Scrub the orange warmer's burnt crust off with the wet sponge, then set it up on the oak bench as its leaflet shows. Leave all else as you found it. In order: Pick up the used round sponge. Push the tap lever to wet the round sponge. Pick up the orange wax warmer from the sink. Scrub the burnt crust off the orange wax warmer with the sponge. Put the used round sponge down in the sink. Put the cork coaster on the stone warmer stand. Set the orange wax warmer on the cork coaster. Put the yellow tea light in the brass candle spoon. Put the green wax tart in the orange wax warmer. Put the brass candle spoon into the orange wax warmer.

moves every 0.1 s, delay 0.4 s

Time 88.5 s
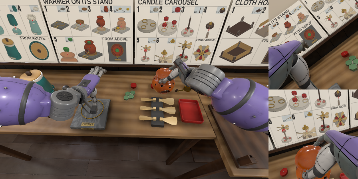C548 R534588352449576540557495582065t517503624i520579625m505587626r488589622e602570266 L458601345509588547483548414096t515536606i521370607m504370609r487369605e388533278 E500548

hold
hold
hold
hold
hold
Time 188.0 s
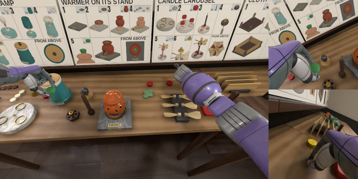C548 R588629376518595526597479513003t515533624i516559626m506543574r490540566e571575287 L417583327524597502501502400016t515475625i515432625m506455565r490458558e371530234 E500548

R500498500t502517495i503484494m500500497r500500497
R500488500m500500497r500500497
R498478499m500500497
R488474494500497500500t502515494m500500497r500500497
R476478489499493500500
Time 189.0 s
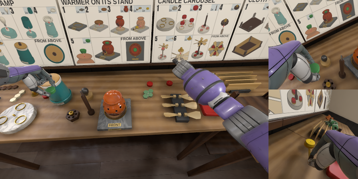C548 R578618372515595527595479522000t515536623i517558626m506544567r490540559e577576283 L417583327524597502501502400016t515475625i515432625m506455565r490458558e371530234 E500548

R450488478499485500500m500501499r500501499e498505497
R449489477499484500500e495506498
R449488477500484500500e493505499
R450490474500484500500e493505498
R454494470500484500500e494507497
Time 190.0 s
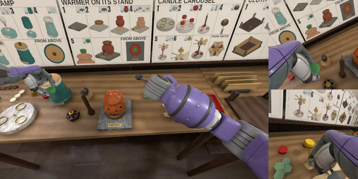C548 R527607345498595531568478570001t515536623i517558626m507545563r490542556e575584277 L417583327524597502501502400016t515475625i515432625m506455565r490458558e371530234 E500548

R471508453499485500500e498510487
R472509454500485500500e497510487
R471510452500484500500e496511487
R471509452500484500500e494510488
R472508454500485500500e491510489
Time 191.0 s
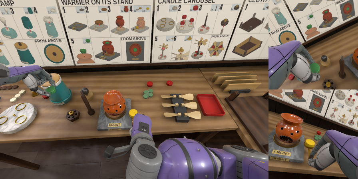C548 R496614299483595526523478595001t516536623i517558626m507545563r490543556e572593266 L417583327524597502501502400016t515475625i515432625m506455565r490458558e371530234 E500548

R474505504e475503503
R484502503500500500500
R494501501
hold
hold
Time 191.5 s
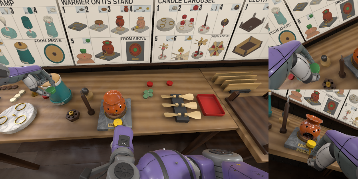C548 R479618293480595524514479597001t518535624i517558626m507545563r490543556e557598265 L417583327524597502501502400016t515475625i515432625m506455565r490458558e371530234 E500548

hold
hold
hold
Rt501514496i502483493
hold
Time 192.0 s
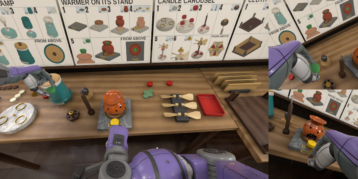C548 R477619293480595524514479597001t518535624i517558626m507545563r490543556e556598265 L417583327524597502501502400016t515475625i515432625m506455565r490458558e371530234 E500548

hold
hold
hold
hold
hold
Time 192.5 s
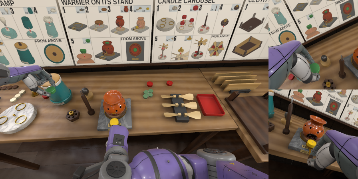C548 R477619293480595524514479597001t518535624i518558626m507545563r490543556e556598265 L417583327524597502501502400016t515475625i515432625m506455565r490458558e371530234 E500548

hold
hold
hold
hold
hold
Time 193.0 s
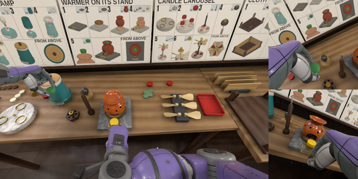C548 R477619293480595524514479597001t518535624i518558626m507545563r490543556e556598265 L417583327524597502501502400016t515475625i515432625m506455565r490458558e371530234 E500548

hold
hold
hold
hold
hold
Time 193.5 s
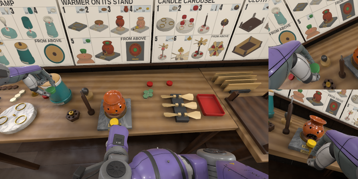C548 R477619293480595524514479597001t518535624i518558626m507545563r490543556e556598265 L417583327524597502501502400016t515475625i515432625m506455565r490458558e371530234 E500548

hold
hold
hold
hold
hold
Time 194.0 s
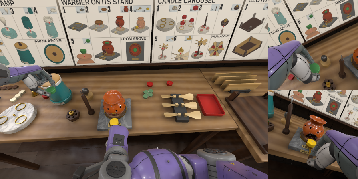C548 R477619293480595524514479597001t518535624i518558626m507545563r490543556e556598265 L417583327524597502501502400016t515475625i515432625m506455565r490458558e371530234 E500548

hold
hold
hold
hold
hold
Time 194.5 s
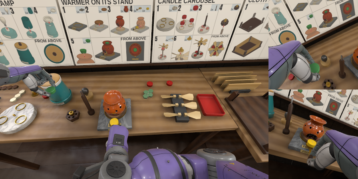C548 R477619293480595524514479597001t518535624i518558626m507545563r490543556e556598265 L417583327524597502501502400016t515475625i515432625m506455565r490458558e371530234 E500548

hold
hold
hold
hold
hold
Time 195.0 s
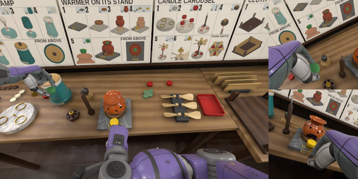C548 R477619293480595524514479597001t518535624i518558626m507545563r490543556e556598265 L417583327524597502501502400016t515475625i515432625m506455565r490458558e371530234 E500548

hold
hold
hold
hold
hold
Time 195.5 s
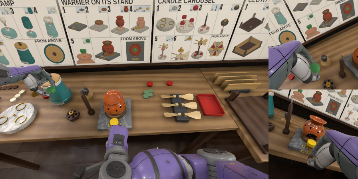C548 R477619293480595524514479597001t518535624i518558626m507545563r490543556e556598265 L417583327524597502501502400016t515475625i515432625m506455565r490458558e371530234 E500548

hold
hold
hold
hold
hold
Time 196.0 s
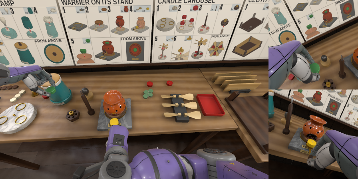C548 R477619293480595524514479597001t518535624i518558626m507545563r490543556e556598265 L417583327524597502501502400016t515475625i515432625m506455565r490458558e371530234 E500548

hold
hold
hold
hold
hold
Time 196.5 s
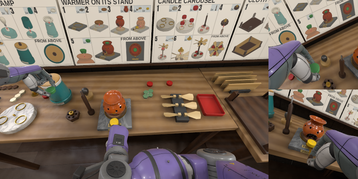C548 R477619293480595524514479597001t518535624i518558626m507545563r490543556e556598265 L417583327524597502501502400016t515475625i515432625m506455565r490458558e371530234 E500548

hold
hold
hold
hold
hold
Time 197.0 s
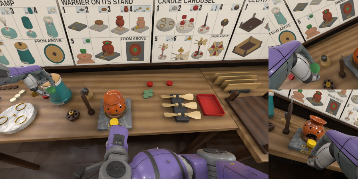C548 R477619293480595524514479597001t518535624i518558626m507545563r490543556e556598265 L417583327524597502501502400016t515475625i515432625m506455565r490458558e371530234 E500548

hold
hold
hold
hold
hold
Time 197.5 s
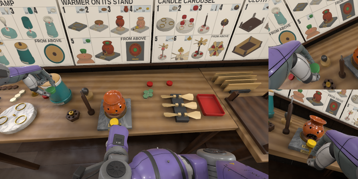C548 R477619293480595524514479597001t518535624i518558626m507545563r490543556e556598265 L417583327524597502501502400016t515475625i515432625m506455565r490458558e371530234 E500548

hold
hold
hold
hold
hold
